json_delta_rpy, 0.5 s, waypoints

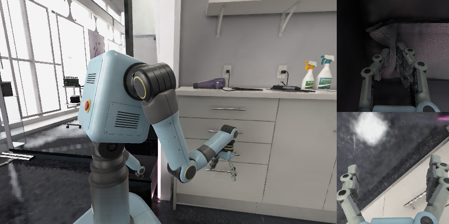R 498 -241 491, -9 0 -100, 0 100 0, 104. L 267 266 122, -1 1 -100, 72 70 0, 8. Camera -159 -633 968, 59 78 -20, 80 -60 2

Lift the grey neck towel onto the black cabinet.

{"left": {"position": {"x": 14.3, "y": 14.4, "z": 54.5}, "rotation": {"roll": 0.0, "pitch": -0.5, "yaw": 0.0}, "grip": 0.05}}
